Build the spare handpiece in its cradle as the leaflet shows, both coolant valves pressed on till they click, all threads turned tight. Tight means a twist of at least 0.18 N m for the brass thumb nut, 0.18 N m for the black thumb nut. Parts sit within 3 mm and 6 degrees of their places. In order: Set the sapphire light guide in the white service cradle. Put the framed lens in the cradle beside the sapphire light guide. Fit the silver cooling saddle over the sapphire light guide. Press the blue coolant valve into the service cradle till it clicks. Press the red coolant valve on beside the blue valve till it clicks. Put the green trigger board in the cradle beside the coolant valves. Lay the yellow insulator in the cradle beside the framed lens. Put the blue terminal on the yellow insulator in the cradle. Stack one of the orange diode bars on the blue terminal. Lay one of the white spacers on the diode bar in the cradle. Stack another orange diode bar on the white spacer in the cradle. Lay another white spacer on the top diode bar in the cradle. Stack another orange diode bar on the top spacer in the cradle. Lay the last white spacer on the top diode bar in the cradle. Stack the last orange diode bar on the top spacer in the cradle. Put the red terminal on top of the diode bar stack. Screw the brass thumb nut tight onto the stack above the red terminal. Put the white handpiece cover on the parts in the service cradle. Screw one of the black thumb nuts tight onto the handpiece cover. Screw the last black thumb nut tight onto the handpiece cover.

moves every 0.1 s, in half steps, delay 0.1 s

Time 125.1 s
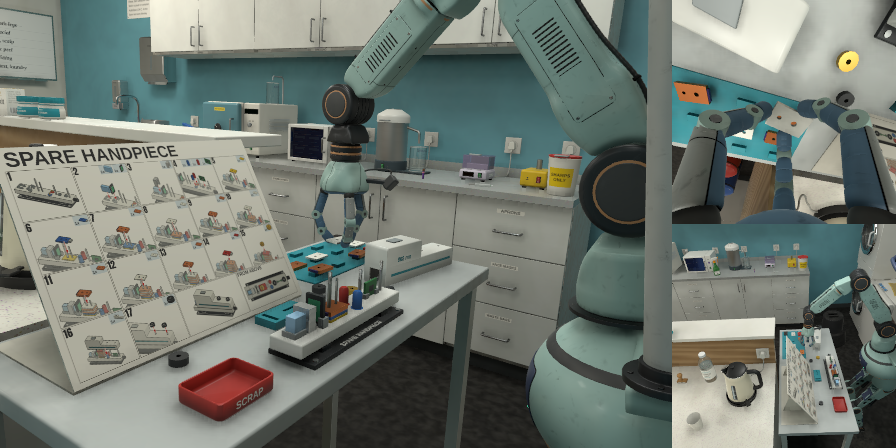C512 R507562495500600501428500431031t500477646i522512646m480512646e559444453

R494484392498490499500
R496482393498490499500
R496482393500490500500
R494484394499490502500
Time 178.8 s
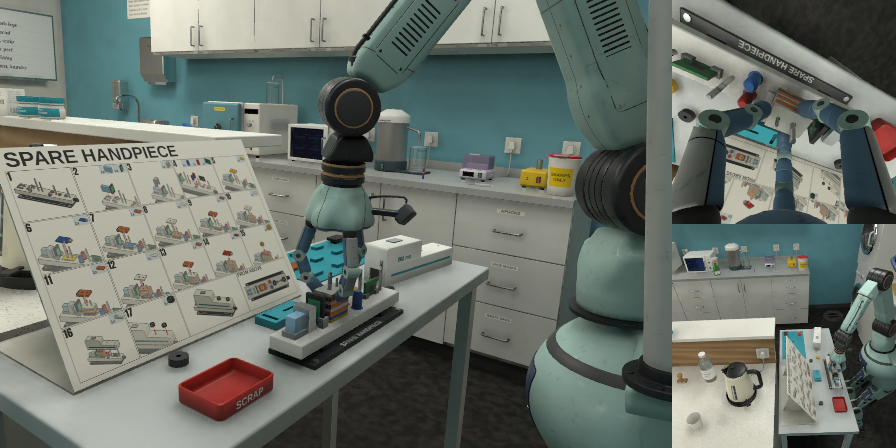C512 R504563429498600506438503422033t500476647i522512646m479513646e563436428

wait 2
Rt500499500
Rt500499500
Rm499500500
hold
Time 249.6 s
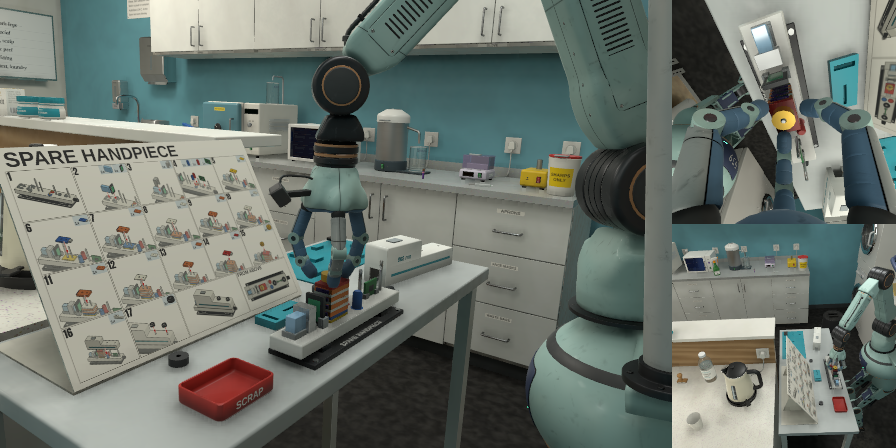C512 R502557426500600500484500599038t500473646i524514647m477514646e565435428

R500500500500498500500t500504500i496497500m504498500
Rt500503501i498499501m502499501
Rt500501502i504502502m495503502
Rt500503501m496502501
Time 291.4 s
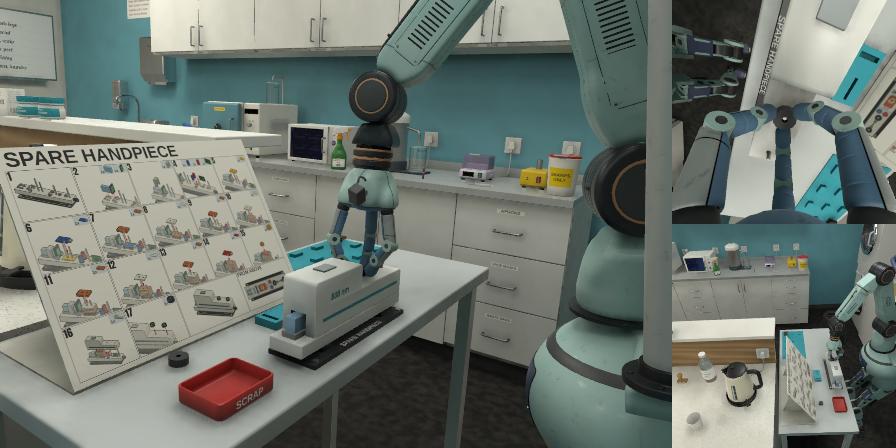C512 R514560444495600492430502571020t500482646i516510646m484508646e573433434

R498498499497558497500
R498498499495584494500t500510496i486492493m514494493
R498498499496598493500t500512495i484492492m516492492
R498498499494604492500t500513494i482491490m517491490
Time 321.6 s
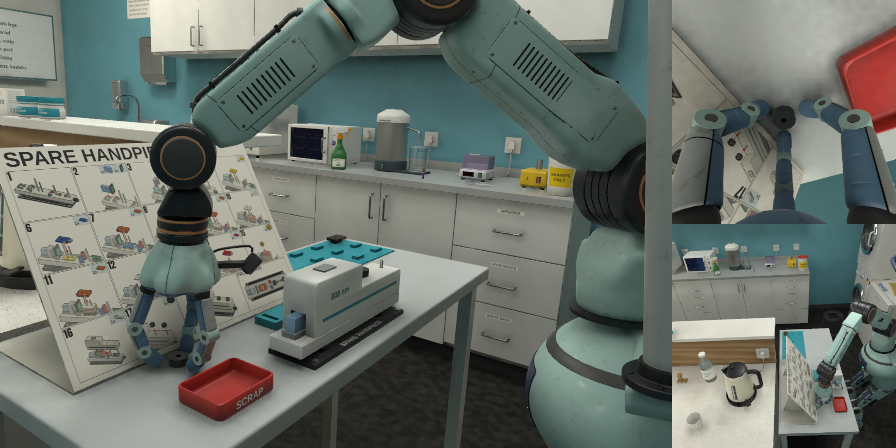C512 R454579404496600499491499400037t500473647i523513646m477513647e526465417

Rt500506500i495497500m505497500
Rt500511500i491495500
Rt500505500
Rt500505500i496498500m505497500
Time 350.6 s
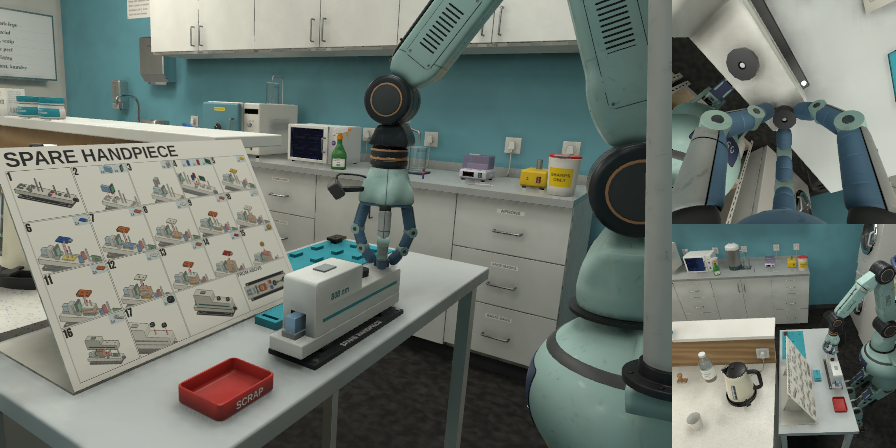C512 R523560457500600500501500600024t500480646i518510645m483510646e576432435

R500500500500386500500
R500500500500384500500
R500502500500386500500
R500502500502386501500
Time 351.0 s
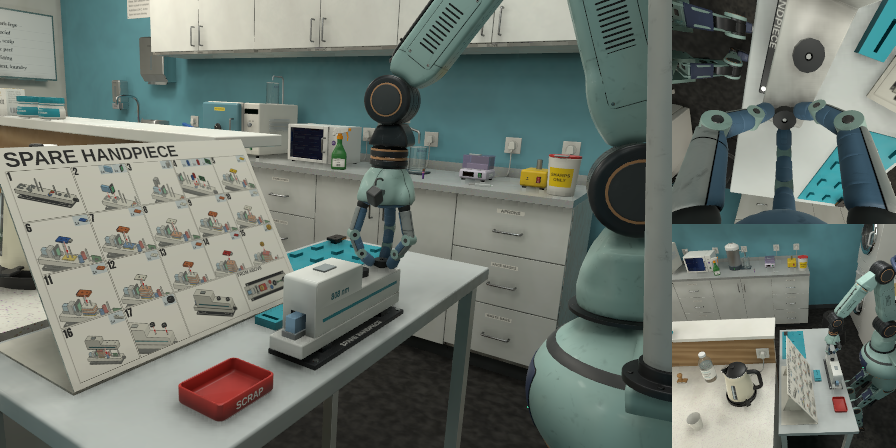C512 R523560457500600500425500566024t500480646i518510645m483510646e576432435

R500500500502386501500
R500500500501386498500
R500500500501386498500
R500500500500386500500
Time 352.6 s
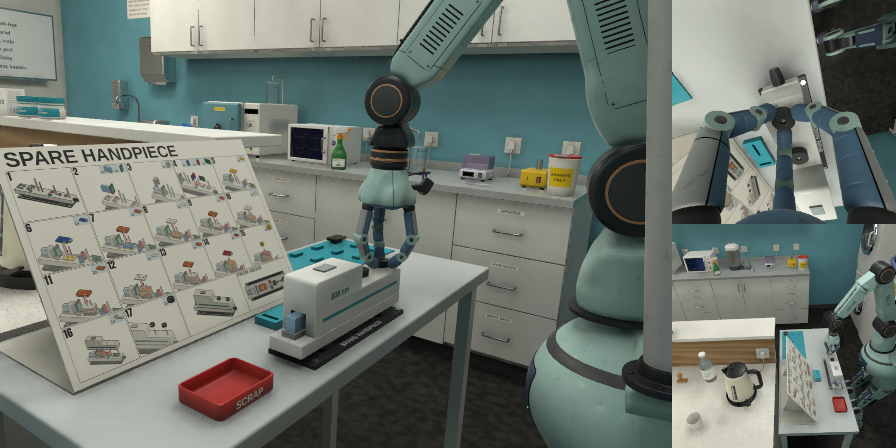C512 R523560457500600500502500400020t500482646i515508645m484510646e576432435

R500498500500614500500t500515493i482490489m518488489
R500498500500614500500t500517492i480488487m520487487
R500498500500614500500t500518490i478487485m523485485
R500498500499614502500
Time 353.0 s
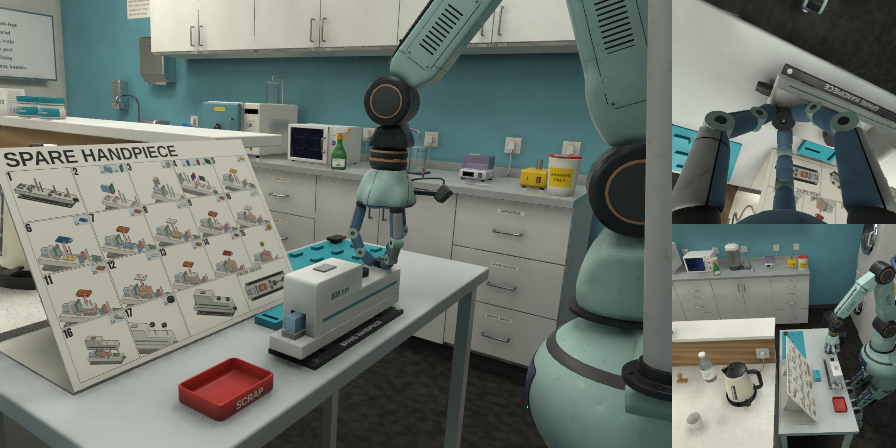C512 R523560457500600500434500425019t500482646i514509645m485510645e575432435

R500498500499614502500t500518490m522485485
R502498501498614499500
R502498501498614499500
R501498498500614500500
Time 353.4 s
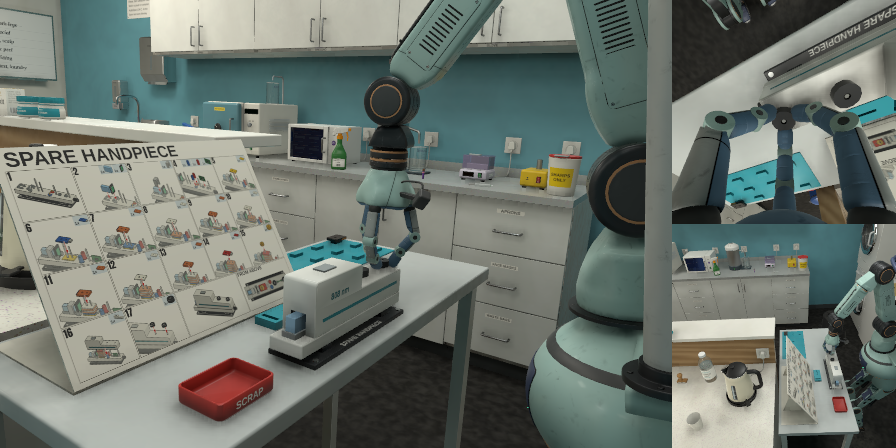C512 R523561457500600500401500512019t500483645i515509645m485510645e575432435

R502498499500614500500
R502498501499614502500
R501498498500614500500
R501498498500614500500
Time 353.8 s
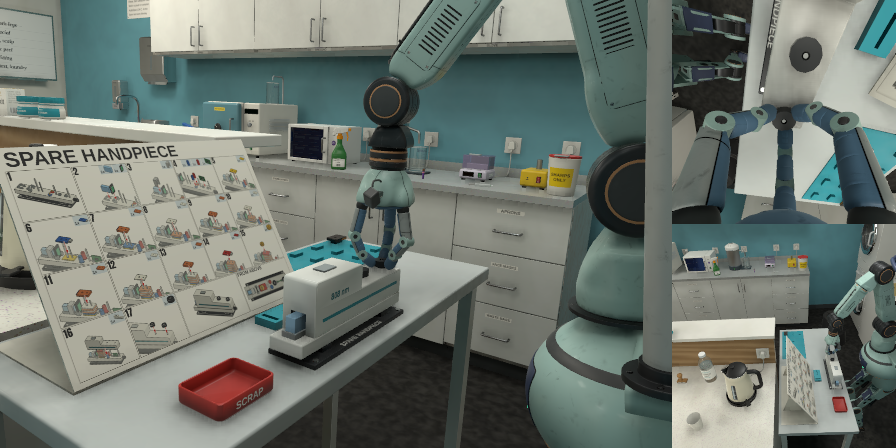C512 R523561457500600500443500582019t500483645i515509645m485510645e575432435

R502498501500616500500
R502498499499614502500
R501498498500612500500
R500498500500600500500
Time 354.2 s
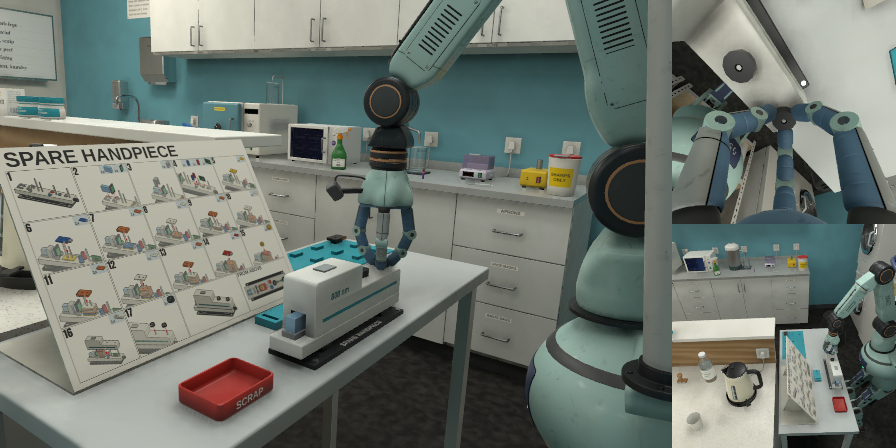C512 R523561457500600500515500599019t500483645i515508645m486510645e575432435

R500498500500582500500t500516492i478491487m517485488
R500498500500548500500t500513494i480494490m513486491
Rt501515492i476494487m513484489
Rt501518491i473494485m516482487
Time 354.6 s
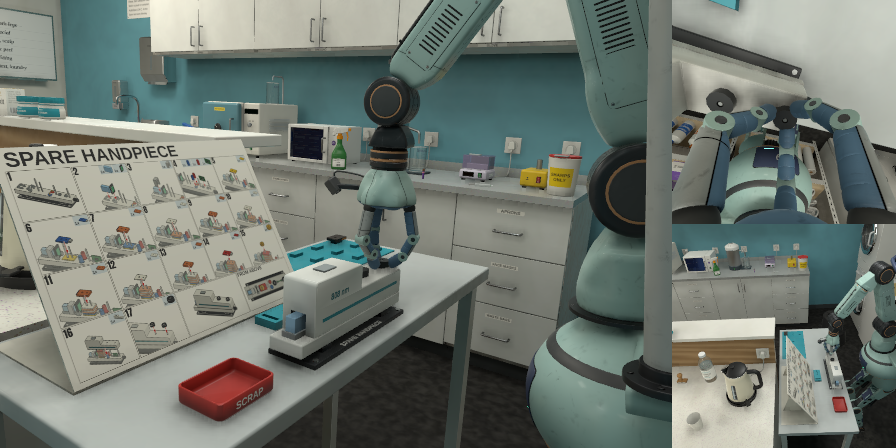C512 R523561457500600500575500567019t500482646i518505645m488511645e575432435

Rt501519490i472494484m517481486
R500498500500504500500t501523487i468491479m521479481
R499498502500512500500t501533476i457484463m533473465
R501498502500520500500t501534475i456484461m534472463
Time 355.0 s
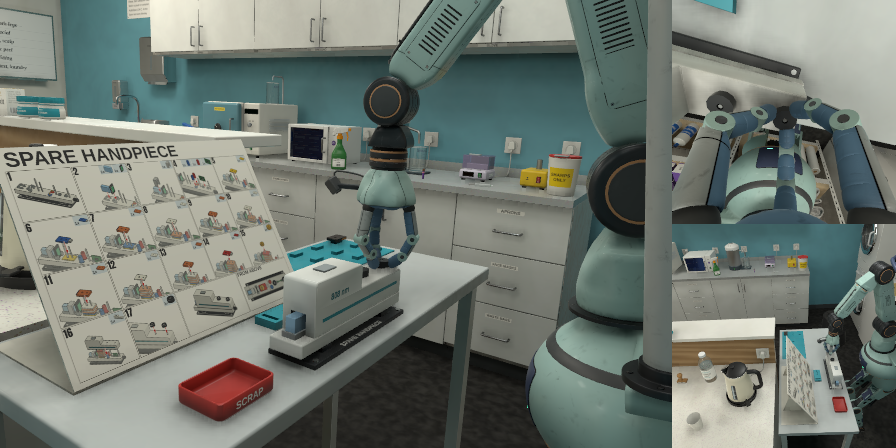C512 R523561457500600500576500565018t500483645i517505645m487511645e575432435

R502498501500524500500t501534475m535471462
R502498501500526500500t501533476i457487462
R502498501500526500500t501533476m534470462
R502498501502526501500
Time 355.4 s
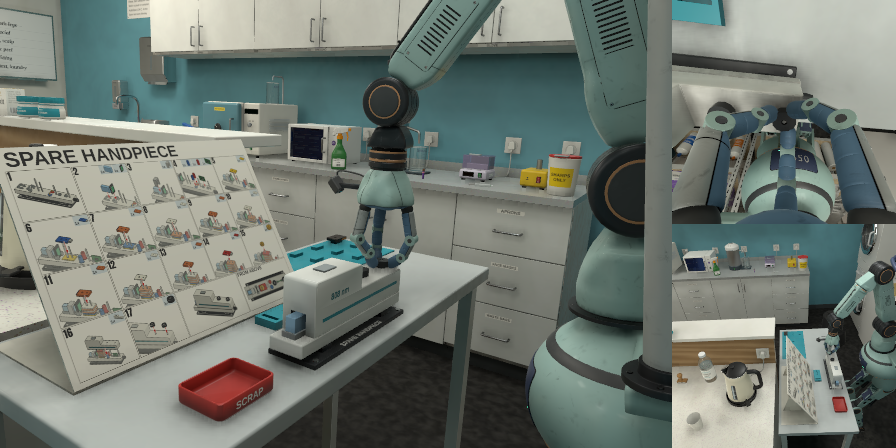C512 R523561457500600499586500550017t500484644i516502644m488513645e575432435

R504498499502526501500t501532476i456490462m533468461
R504496499500526500500t501532476i456491462m532466461
R504496501500526500500t501532476i455492462
R504498501500526500500t501532477i455493462m531465462
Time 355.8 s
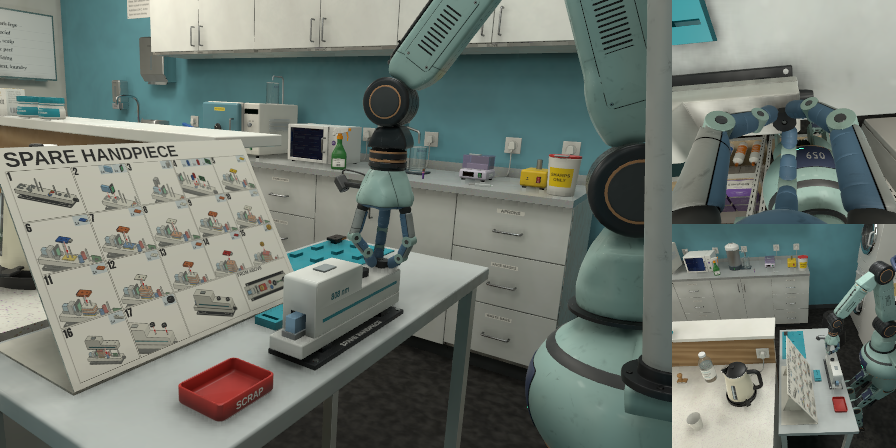C512 R523561457500600500594500533016t500484644i516501644m489513644e575432435

R504496499500528500500t502532477m531465461
R504496499500526500500t502532477i455494462m530464461
R504498499500516500500t502532477i454494462
Rt502532477i454495462m530463460
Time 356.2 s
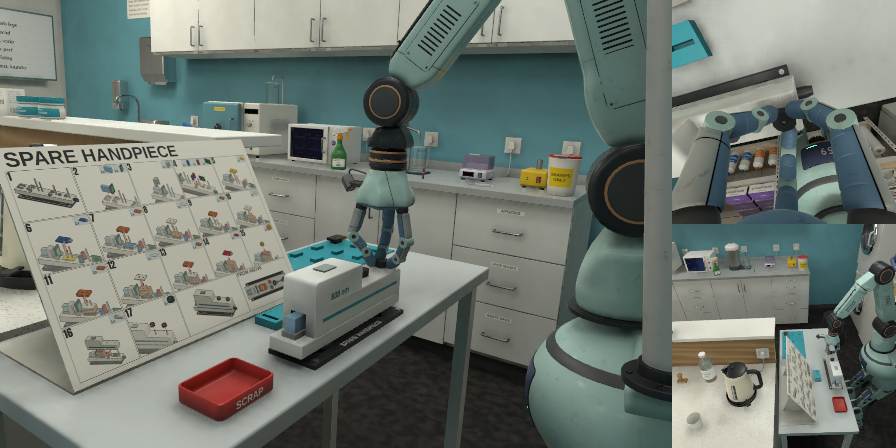C512 R523561457500600500599500516016t500484644i516501644m489513644e575432435

Rt502532477i454496462
Rt502532477m530462459
R502500501500500500500t502532477i454497462m530462460
Rt502532477i453497462m529462460
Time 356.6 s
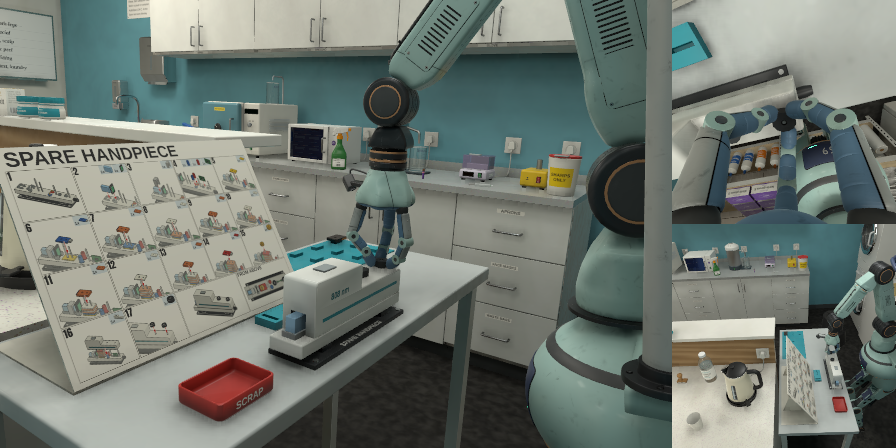C512 R523561457500600500599500516016t500484644i516502644m489513644e575432435

Rt502532476i453498462
Rt502532476m529461459
R500500500500500500500t503532477
Rt503532477m529460459
Rt503532477
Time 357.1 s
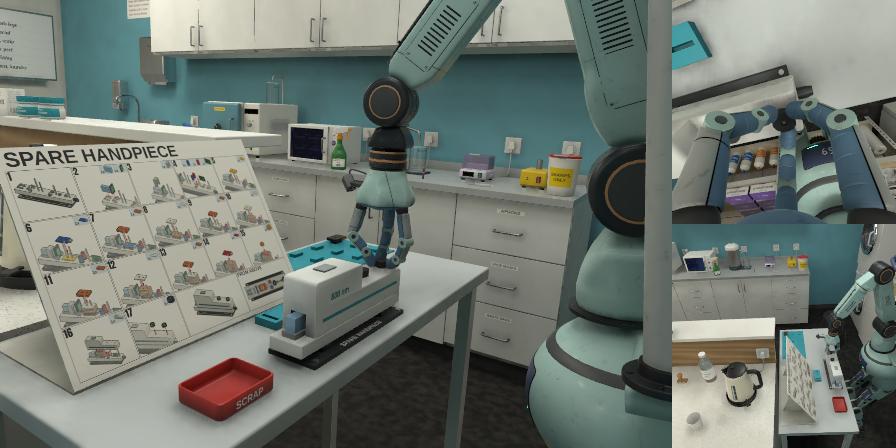C512 R523561457500600500599500517016t500485644i515502644m488513644e575432435

Rt503532477
Rt502531478i454497463m530461459
Rt501516491i471495482m522476480
Rt500499500i500500501m501500500
Rt500498500i502501500m498501500
Rt500496500i503503500m496502500
Rt500493500i506507500m492501500
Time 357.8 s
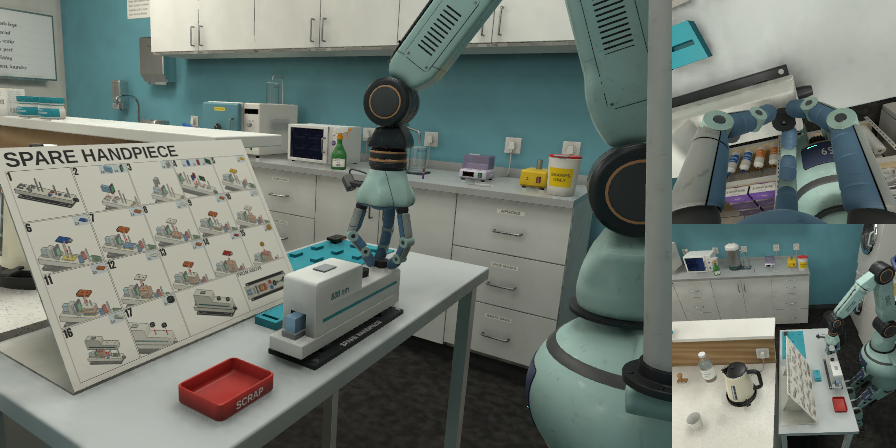C512 R523561457500600500599500517020t500482645i517502645m488515645e575432435

Rt500491501i507509501m491501501
Rt500494502i505510502m492499502
Ri502506502
Ri498502501m498497501
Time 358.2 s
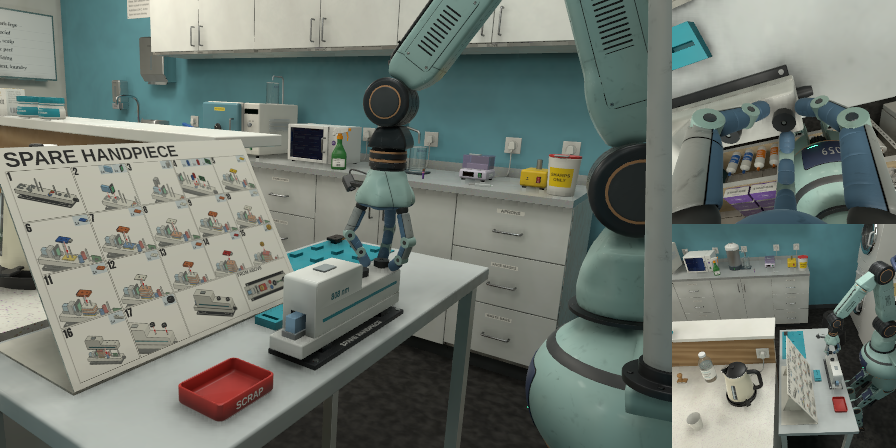C512 R523561457500600500599500516035t500474645i523510645m480515645e575432435

Rt500505498i491496497m506494498
Rt500509496i486493494m512492495
Rt500507498i492496497m508495497
Rt500495502i507504502m494503502
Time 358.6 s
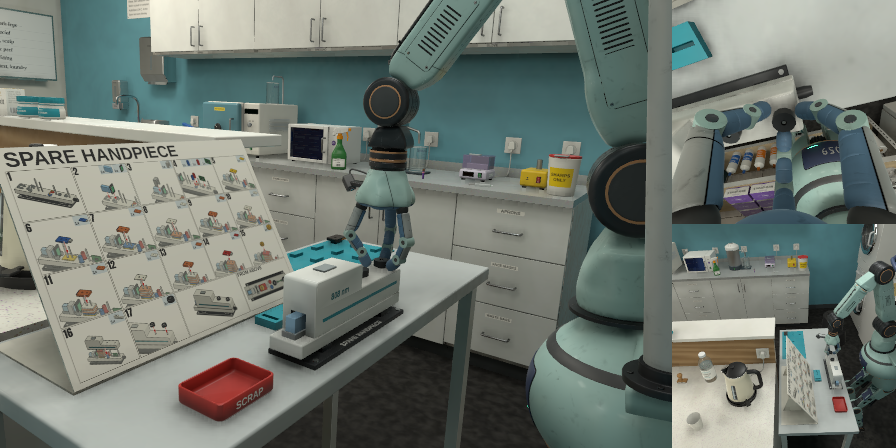C512 R523561457500600500599500516025t500478644i517510644m482510645e575432435

R500494500i509506504m492505503
R502484499500504500500t500492503i510506503m491505503
R502480499t500497501i504502501m496502501
R502480499i500500499m499500500
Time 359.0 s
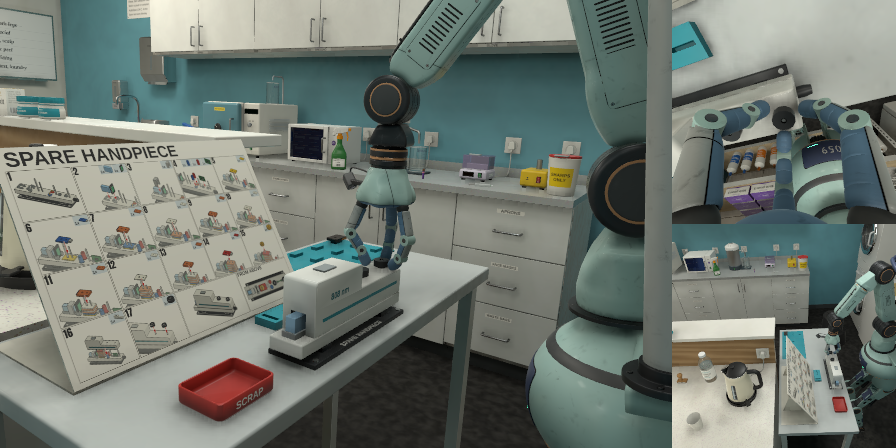C512 R523559457500600500599500515038t500474646i524514647m477514647e576432435

R500486500i498499500m501499500
hold
Ri499500500
R500500500
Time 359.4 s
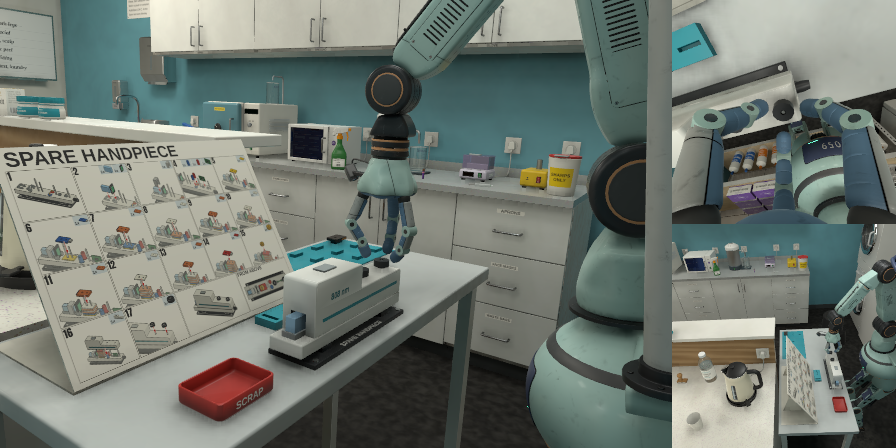C512 R523556457500600500599500515039t500473647i524514647m476514647e578431434

hold
R500494500
R500484500t500499500i501500500
R500466500t500489500i510505500m491505499
R502446501
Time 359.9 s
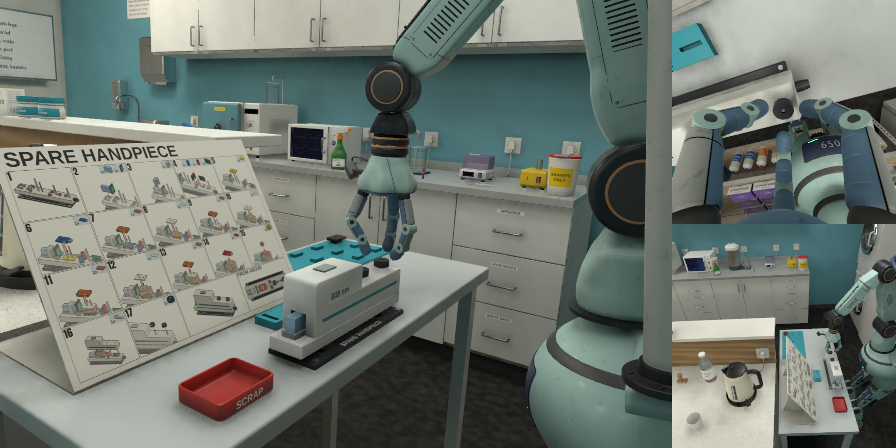C512 R523555457500600500599500515039t500473647i523514647m476514647e580431433

R512430501
R527418502
R543420504
R558428507
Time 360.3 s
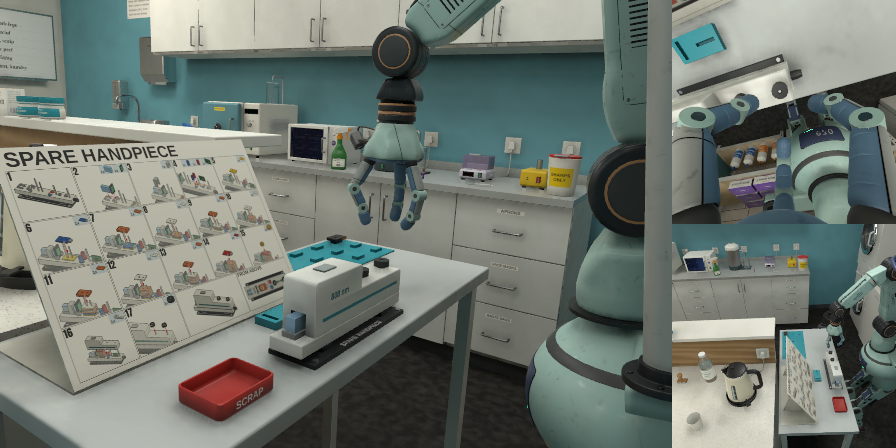C512 R526541457500600500599500515059t500462647i532518647m468518646e591428428

R563442506501500498500
R559452505
R546466505
R530478505
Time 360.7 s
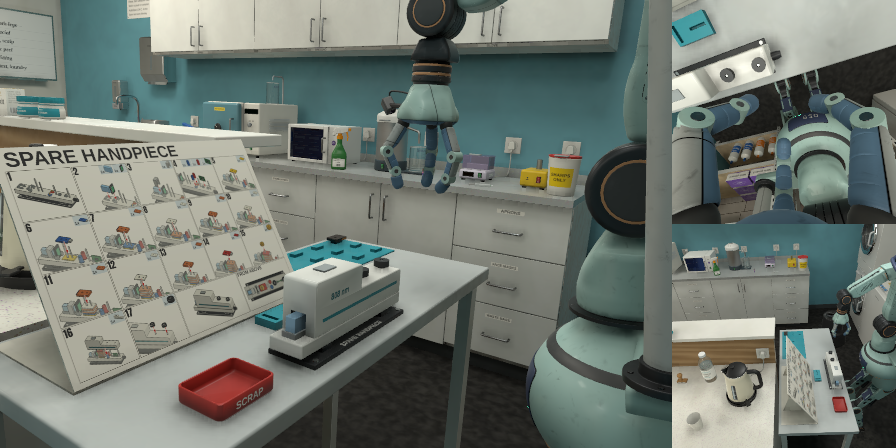C512 R538527458499600500599501515060t500462647i533519647m467519646e607428419

R514488502
hold
hold
hold
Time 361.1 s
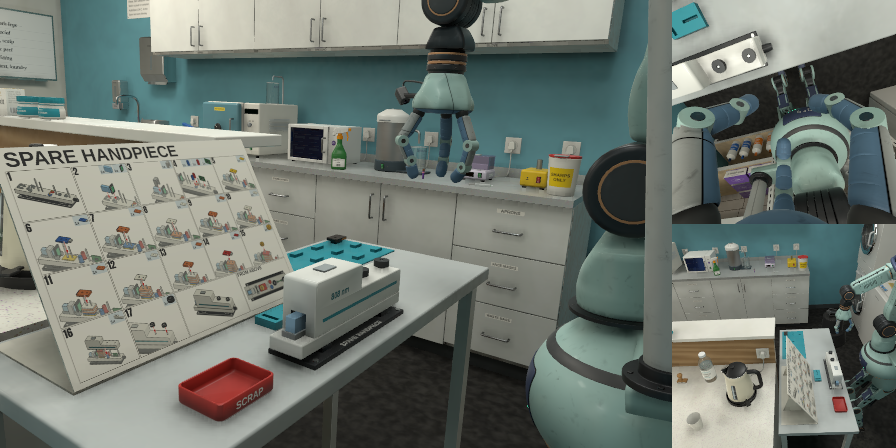C512 R542524459500600500599500515060t500462647i533519647m467519646e610428416

hold
hold
hold
hold
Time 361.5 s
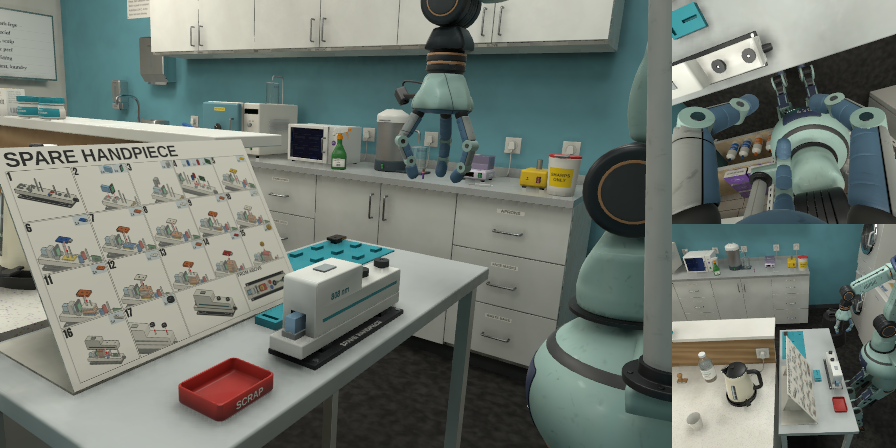C512 R542524459500600500599500515060t500462647i533519647m467519646e610428416

hold
hold
hold
hold
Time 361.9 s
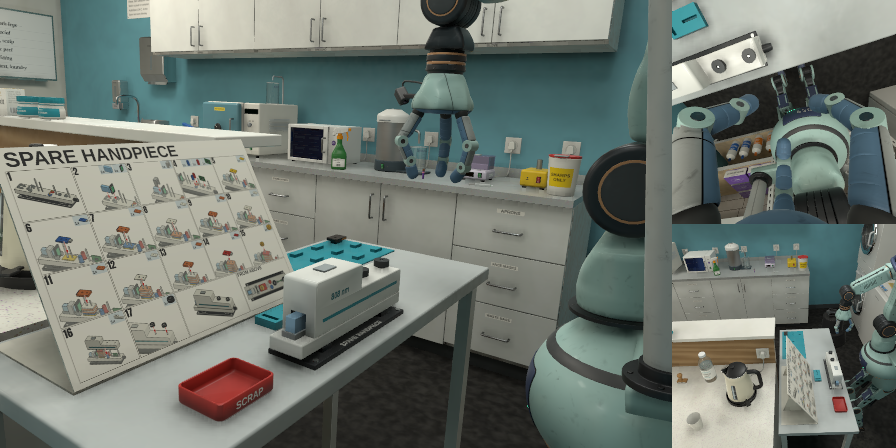C512 R542524459500600500599500515060t500462647i533519647m467519646e610428416

done
